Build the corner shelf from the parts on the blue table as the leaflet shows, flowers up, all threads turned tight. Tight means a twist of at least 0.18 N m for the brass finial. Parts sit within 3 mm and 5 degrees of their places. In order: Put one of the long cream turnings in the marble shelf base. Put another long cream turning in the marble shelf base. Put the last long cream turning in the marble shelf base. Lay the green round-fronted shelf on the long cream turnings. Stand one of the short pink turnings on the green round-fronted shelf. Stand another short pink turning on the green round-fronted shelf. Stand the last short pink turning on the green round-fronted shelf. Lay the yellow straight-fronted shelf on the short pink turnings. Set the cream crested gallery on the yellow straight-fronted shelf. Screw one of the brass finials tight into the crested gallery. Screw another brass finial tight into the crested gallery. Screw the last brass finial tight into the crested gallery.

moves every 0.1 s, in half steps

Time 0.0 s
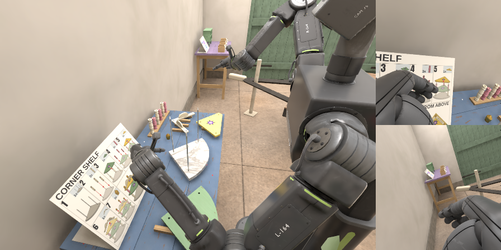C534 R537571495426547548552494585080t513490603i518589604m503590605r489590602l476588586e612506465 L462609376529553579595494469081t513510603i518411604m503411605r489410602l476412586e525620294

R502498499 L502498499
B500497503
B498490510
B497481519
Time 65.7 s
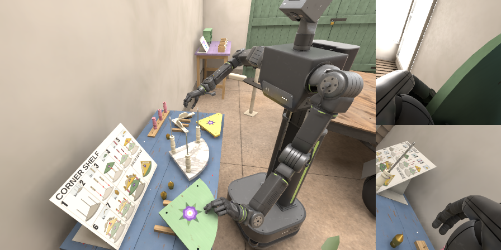C534 R496639511459587473427451452041t512512605i520566605m505566606r492534555l482533550e586581573 L512663350403510479512599491006t515479604i519460604m505462603r492465549l482465543e604638389

hold
hold
hold
hold
L491486505498506501500t499467485r500500499
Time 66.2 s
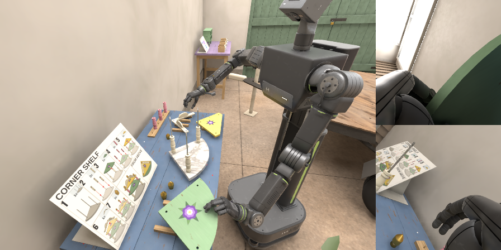C534 R496639511459587473427451452041t512512605i520566605m505566606r492534555l482533550e586581573 L512662350403509479511599490006t515479604i519460604m505462603r492464548l482465543e605638389

L476470511499512498500
L456446520498520494500
L438426529497528491500
L426410536496534489500
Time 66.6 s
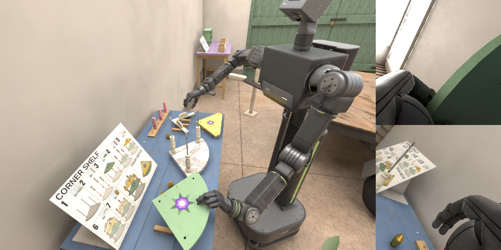C534 R496639511459587473427451452041t512512605i520566605m505566606r492534555l482533550e586581573 L503654354401513491514598487006t515479604i519460604m505462603r492464547l482465543e604638389

L418402539498538488500
L416398539497540486500t498467486m499510494
L415396540497540486500
L415396540496538484500
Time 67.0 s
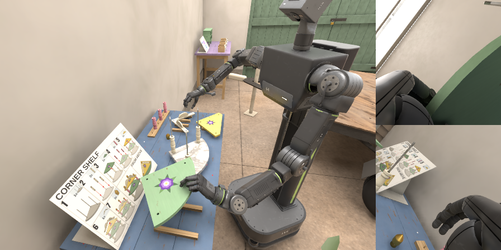C534 R496639511459587473427451452041t512512605i520566605m505566606r492534555l482533550e586581573 L488637362403522513519596482006t514479604i519460604m505462604r492463547l482465543e600635382

L416394539496536482500
L418390537494532479500
L419388534493528475500
L421388529490522472500e435424422
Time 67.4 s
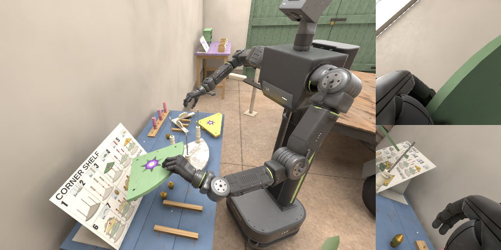C534 R496639511459587473427451452041t512512605i520566605m505566606r492534555l482533550e586581573 L473620369411535530527593474006t514479604i519460604m505462604r492463547l482465543e589627372

L426388525488516468500
L439394518485508465500t498466486m499510493
L449402512482502464500
L460408506482492464500
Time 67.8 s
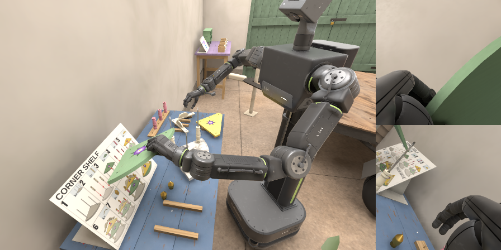C534 R496639511459587473427451452041t512512605i520566605m505566606r492534555l482533550e586581573 L462604373422555530544582464006t514479604i519460604m505461604r492463547l482465543e579612359

L467410502481486466500
L473414497480478469500
L479416495481474473500
L484420491482468479500
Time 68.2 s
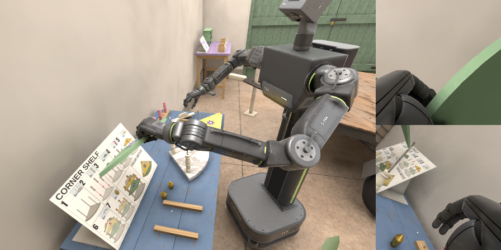C534 R496639511459587473427450452041t512512605i520566605m505566606r492534555l482533550e586581573 L457591373432571514563568462006t513479604i519460604m505461604r492463547l482465543e574594349

L488424490484464485500
L493430486483460489500
L497436486485458495500
L501440487485458499500
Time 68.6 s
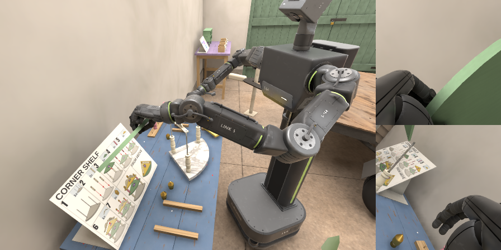C534 R496639511459587473427451452041t512512605i520566605m505566606r492534555l482533550e586581573 L456580370436576492575560471006t513479604i519460604m505461604r492463547l482465543e570585348

L504444492484458504500
L508450499484458508500
L512454508486460514500
L515460518485462518500e486510525
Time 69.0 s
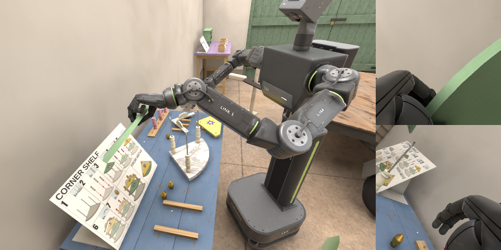C534 R496639511459587473427451452041t512512605i520566605m505566606r492534555l482533550e586581573 L456573369437573473578561482006t513479604i519460604m505461604r492463547l482465543e567584352

L520466527486466525500
L525474538485470529500
L528482547485476533500
L534492558486482537500
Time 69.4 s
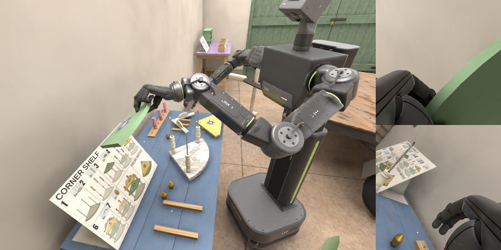C534 R496639511459587473427451452041t512512605i520566605m505566606r492534555l482533550e586581573 L460567375432557454568573490006t513479604i519460604m505461604r492463547l482465543e565588356

L542504568487488539500
L558520581491496540500
L570534591495504538500e526574524
L578546597498512535500
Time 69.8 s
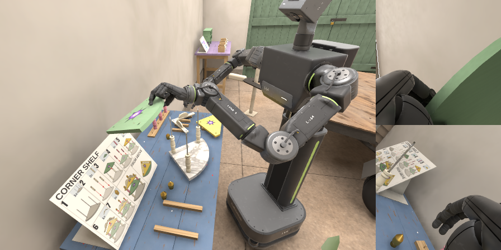C534 R496639511459587473427451452041t512512605i520566605m505566606r492534555l482533550e586581573 L469570389422538450550586488006t513479604i519460604m505461604r492463547l482465543e568599361

L580554596501516532500
L582562595501522527500
L583568593502526523500e551568511
L585570590505528519500e554560508
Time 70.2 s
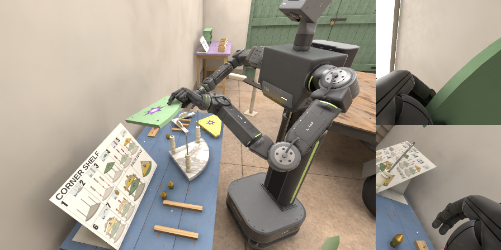C534 R496639511459587473427451452041t512512605i520566605m505566606r492534555l482533550e586581573 L482580406411526461534593484006t513479604i519460604m505461604r492463546l482465543e576612363

L584572588504530518500e554554508
L582572589506532517500e555550510
L582574589506532517500e553548510
L582574589506532517500e549542512
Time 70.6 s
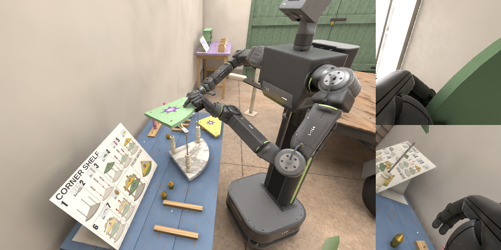C534 R496639511459587473427450452041t512512605i520566605m505566606r492534555l482533550e586581573 L496592422404517479521596482006t513479604i519460604m505461604r492463546l482465543e585620365

L581574587506532515500
L577572582506530515500
L569572572505528513500
L548566550503520509500
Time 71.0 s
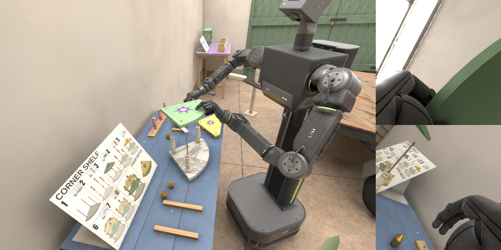C534 R496639511459587473427451452041t512512605i520566605m505566606r492534555l482533550e586581573 L508603436401509496510598483006t513479604i519460604m505461604r492463546l482465543e592626367

L527556526
L510536509
hold
L504506499
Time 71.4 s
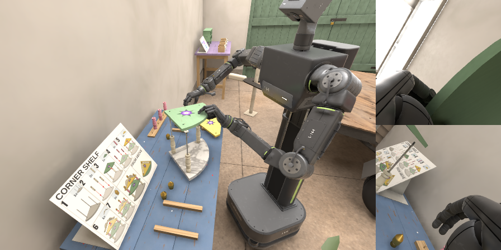C534 R496639511459587473427451452041t512512605i520566605m505566606r492534555l482533550e586581573 L510609438400508499508598483006t513479604i519460604m505461604r492463546l482465543e594628368

hold
hold
hold
L502500499503498501500
L502502499507494502500
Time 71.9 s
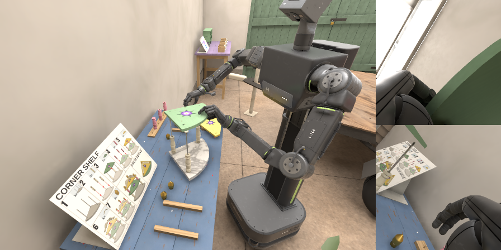C534 R496639511459587473427451452041t512512605i520566605m505566606r492534555l482533550e586581573 L510610438400509499509598483006t513479604i519460604m505461604r492463546l482465543e594628368

L504504500512492504500
L504504500516490503500
L504504500516490503500
L504504499513492501500t499467486i496515492m498512492
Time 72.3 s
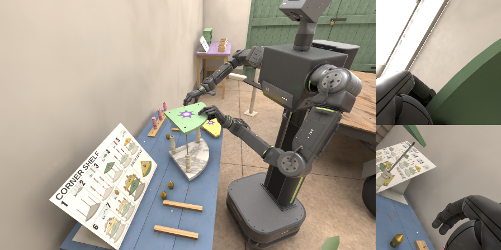C534 R496639511459587473427451452041t512512605i520566605m505566606r492534555l482533550e586581573 L510611438400508494508599491006t513479604i519460604m505461604r492463546l482465543e595630373

hold
hold
L502498499501498502500
hold
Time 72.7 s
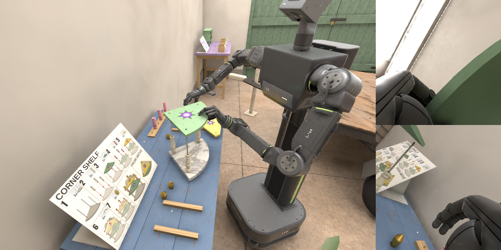C534 R496639511459587473427451452041t512512605i520566605m505566606r492534555l482533550e586581573 L510611438401508493508600495006t512479604i518461604m505461604r492463546l482465543e595631374

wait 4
L504496499
hold
hold
hold
L504500499
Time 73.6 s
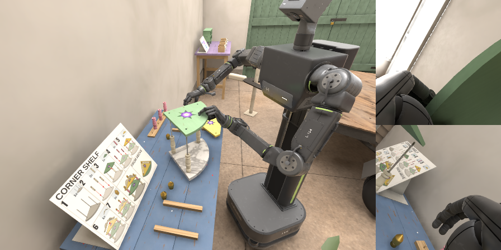C534 R496639511459587473427451452041t512512605i520566605m505566606r492534555l482533550e586581573 L510611438401508492508600495006t512480604i518461604m505461604r492463546l482465543e595631375

L504504499
L504506499501502502500
L504508499
L504508499
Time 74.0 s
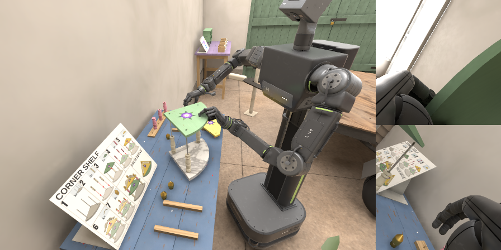C534 R496639511459587473427451452041t512512605i520566605m505566606r492534555l482533550e586581573 L510612438401507493508600495006t512479604i518461604m505461604r492463546l482465543e595631375

L504508499
L502508499
L502508499
hold
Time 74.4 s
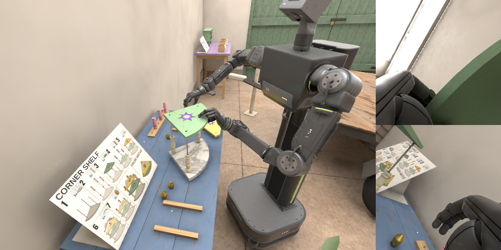C534 R496639511459587473427451452041t512512605i520566605m505566606r492534555l482533550e586581573 L510614438401507493508600495006t512480604i518461604m505461604r492463546l482465543e595631375

L504502499
hold
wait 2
L502512499
L502528499
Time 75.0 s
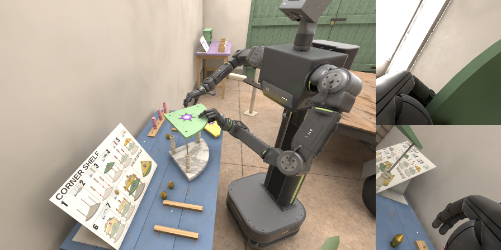C534 R496639511459587473427451452041t512512605i520566605m505566606r492534555l482533550e586581573 L510614438401507493508600495006t512479604i518461604m505461604r492463546l482465543e595631375

L504542499
L504550499
L504556499e516514520
L501558497502500499500
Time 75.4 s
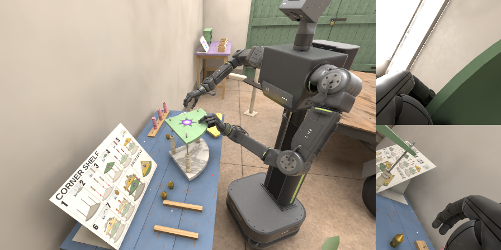C534 R496639511459587473427451452041t512512605i520566605m505566606r492534555l482533550e586581573 L510623438400507493507600495006t512480604i518461604m505461604r492463546l482465543e597632377

L502560499
L502558499
L502558499e509510524
L503558497e515512529
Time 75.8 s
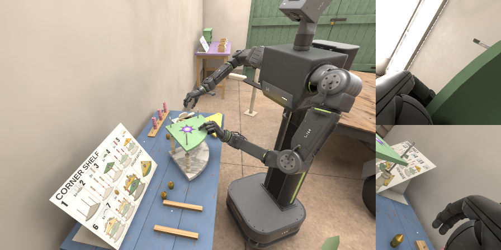C534 R496639511459587473427451452041t512512605i520566605m505566606r492534555l482533550e586581573 L510632438401507493508600496006t512480604i518461604m505461604r492463546l482465543e598634380

L503552497e515512529
L504544499e512510527
L502534499e511508524
L502524499t500474491i497511494m498509493e509506520
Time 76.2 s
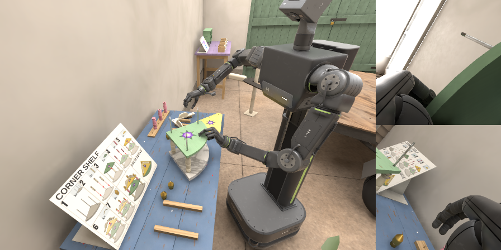C534 R496639511459587473427451452041t512512605i520566605m505566606r492534555l482533550e586581573 L510641438401507493508600496006t512480604i518461604m505461604r492463546l482465543e601636385

L502514499t500491498i499504498m499503498
Lt500501500i500499500m500499500
Li500498500m500498500
Lt500501499i500498500m500498500
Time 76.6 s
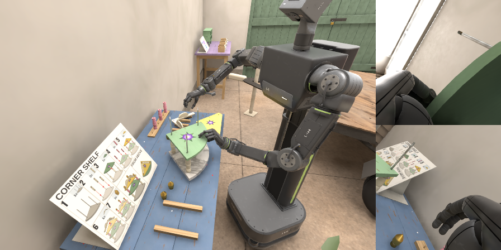C534 R496639511459587473427451452041t512512605i520566605m505566606r492534555l482533550e586581573 L510644438401508493508600496010t513483605i519460604m505460604r492464547l482465543e602637386

Lt500501499i500497500m500497500r500499500
Lt500503500i500492501m500492501r500500501l500500501
Lt500506500i500486501m500483501l501502502
Lt500508500i500483501m500483501r500502505l500501504
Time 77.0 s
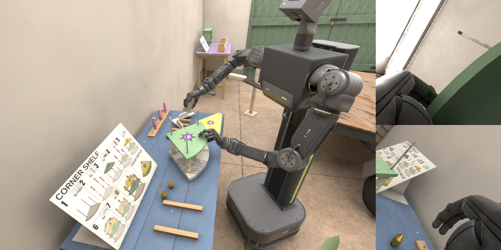C534 R496639511459587473427450452041t512512605i520566605m505566606r492534555l482533550e586581573 L510644438401507493508600496021t512486604i519452605m505452605r492464547l482466543e602637386

Lt500504500i501485500m500485500r500502506l500501503
Lt500499500i501490500m500492500
Lt500496500l500500503
Lt500496500r500500504
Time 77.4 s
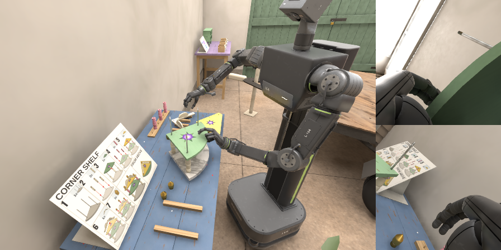C534 R496639511459587473427450452041t512512605i520566605m505566606r492534555l482533550e586581573 L510644438401508493508600496039t512489604i520438605m505438605r492465553l482467546e602637386

L502498499500500500500t500497500r499500504
Lr499501504l500500501
Lr500501501
Lr500500499l501500501
hold
Lr500500499
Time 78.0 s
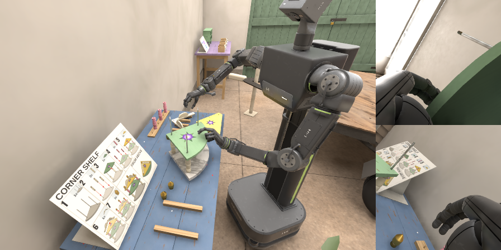C534 R496639511459587473427450452041t512512605i520566605m505566606r492534555l482533550e586581573 L510644438401508493508600496036t513485604i520437605m505437605r491466556l482467550e602637386

R496500500497504499500 L513500500
R481502501494510496500 L530500502
R462506501490518491500 L558500502
R445512501486526486500e443500491 L589500504500498500500e574518488
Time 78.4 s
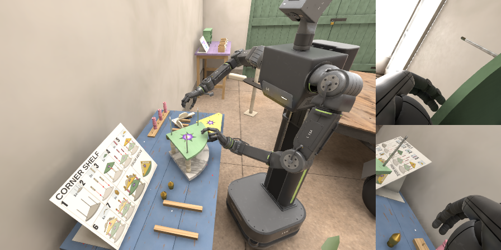C534 R492640511460587472423451460041t512512605i520566605m505566606r492534555l482533550e583582572 L516644439401508493508600496036t513485604i520437605m505437605r491466556l482467550e604637385

R435514503483530483500 L595502493502494493500e591518486
R429514505480534482500 L579506473501488480500e594512482
R427514505480536482500 L550510452502482470500
R424514507480536482500 L527514439504478464500
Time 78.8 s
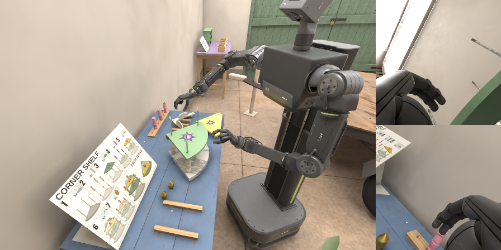C534 R480643511464588469412457481041t512512605i520566605m505566606r492534555l482533550e572582570 L528646433403521486521598497036t513485604i520437605m505437605r491466556l482467550e620640382

R424516507480536480500 L512516434505476462500
R424516507480536480500 L505516432504476460500
R425516504480536480500 L502516431504476458500
R427516504480536480500 L502518431504476458500
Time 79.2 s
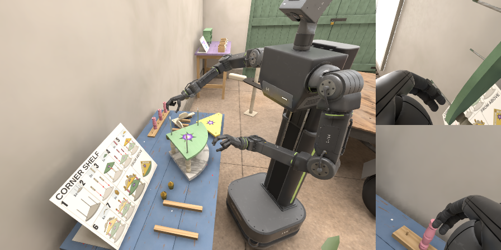C534 R467646513468588465406468505041t512512605i520566605m505566606r492534555l482533550e563587565 L529650422414544474544590504036t513485604i520437605m505437605r491466556l482467550e629639380

R426516502480536480500 L502518431504476458500
R426516502480534482500 L504518430504476458500
R426516502480534482500 L505516428506476457500
R426516502480536480500 L509516426507478457500e515498494
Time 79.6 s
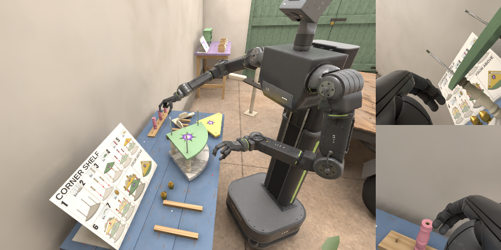C534 R454649514471587460406481528041t512512605i520566605m505566606r492534555l482533550e555594558 L530654409432564465564576514036t513485604i520437605m505437605r491466556l482467550e634639380

R428516501480536480500 L514516422507480457500
R428516501482536481500 L517514419509482456500
R435516498483532483500 L523514417512484457500
R446512499486526486500 L528512415514486457500
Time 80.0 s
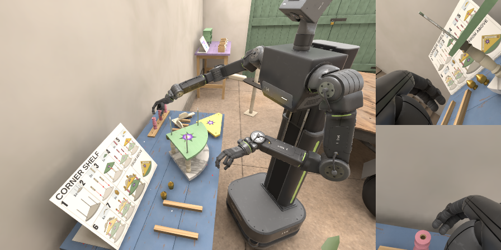C534 R441653514472586456412496547041t512512605i520566605m505566606r492534555l482533550e545600547 L533657395454581463579556525036t513485604i520437605m505437605r491466556l482467550e636638377

R463508499490518491500 L536510414516488458500e521488475
R480502499494510496500 L546508411521492458500e525482465
L554506403523496459500e531470440
R502498499500502500500 L560502391525500463500e534452408
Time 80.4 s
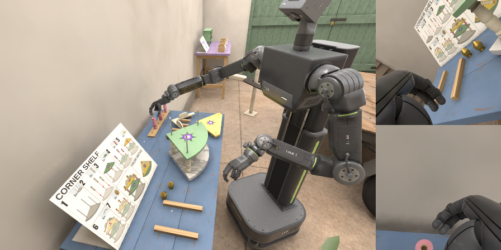C534 R438653514472585455415500552041t512512605i520566605m505566606r492534555l482533550e541601542 L541659380477593473589531534036t513485604i520437605m505437605r491466556l482467550e640635370

L561492382526506471500
L560482373527512481500
L555468373524518495500
R502498499 L551456372520522508500
